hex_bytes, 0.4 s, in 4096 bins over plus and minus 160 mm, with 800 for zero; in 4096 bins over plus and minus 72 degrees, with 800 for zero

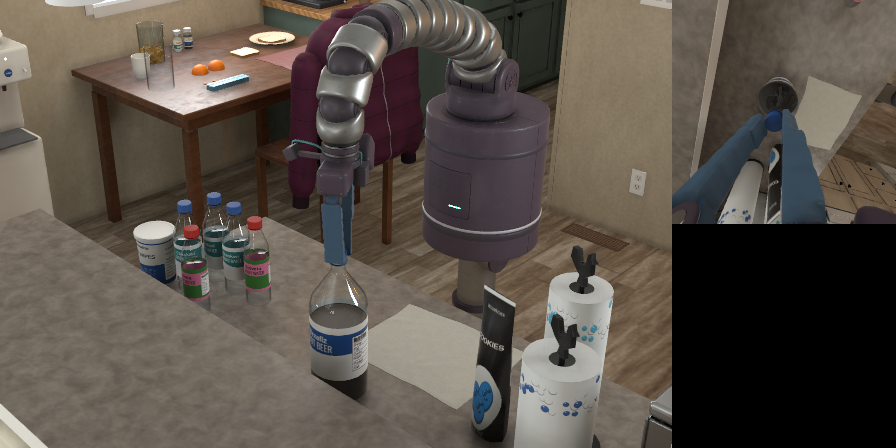R 1 805 1492, 0 100 1, 23 -1 97, 30. Camera 1105, 0 45 89, 100 1 0

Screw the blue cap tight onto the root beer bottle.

7747B081E8007FBCE8FF5
